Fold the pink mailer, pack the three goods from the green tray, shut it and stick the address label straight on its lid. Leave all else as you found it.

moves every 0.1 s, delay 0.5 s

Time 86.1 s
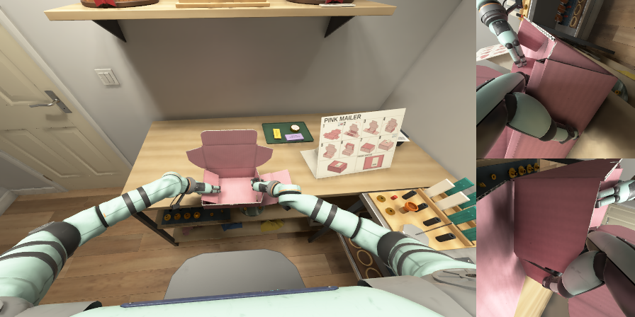C550 R522656345505558581400510499000t510531604i517542605m504544604e598610267 L465661334503591541400505496057t515484607i518411604m504418606e395599266 E496549

L500494501498499499500t497493500i500521504m499505500
L502489500497499497500t496498500i501516504m499503500
Rt502508498 L503486500497499495500t497500500i501512503m500502500
Ri500496499 L502486500498499495500t498501500i501508502m500501499
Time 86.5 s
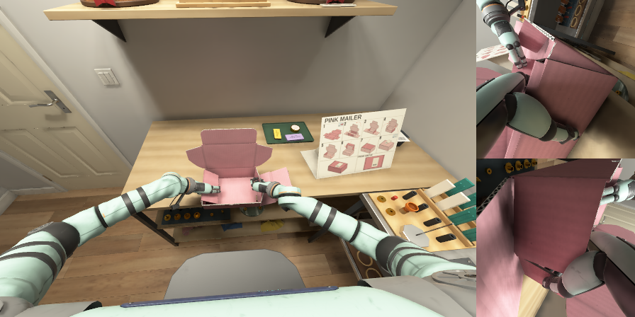C550 R521655345504555583400508500000t510531604i518542605m504544604e597611266 L465661334503591541400505496057t514485607i517411604m504419606e395599266 E496549

R500502499 L501491499499500497500t500501500i500506501
R500504500m499500500 L500496499t501501500i499503501
R500505501i499495498 Lt501498500i499502500m499503500
R500505503500501499500 Lt501498500
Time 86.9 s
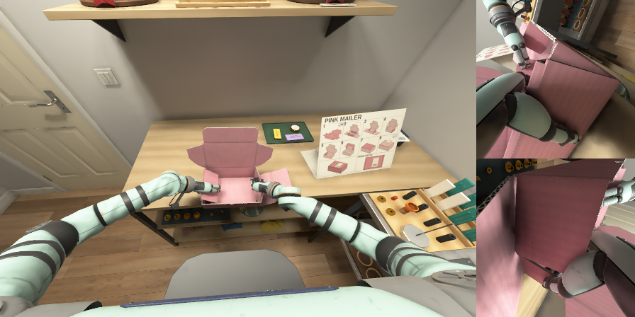C550 R522656345505555583400508500000t510531604i518543605m504544604e597612265 L466659334506592538400508496060t513488607i518414605m504418606e394598266 E496549

R500506504 Lt501499500
R500507505500501500500
R500507506499501500500
R500507506
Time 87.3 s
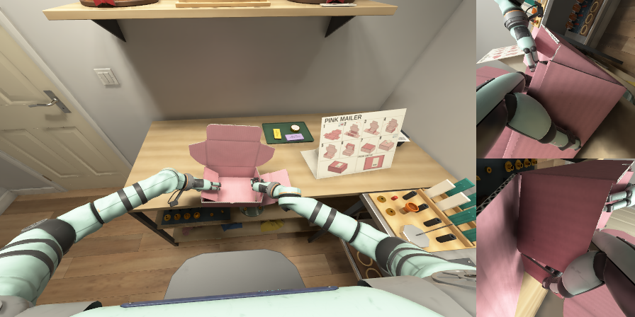C550 R522656345504555584400508500000t510530604i518543605m504544604e597612265 L467655334510593536401512495064t512494607i518417606m504417605e393597267 E496549

R500507505500501500500 Lt501499500
R501506505499501500500
R502505504500501499500
Lt501499500m500503500
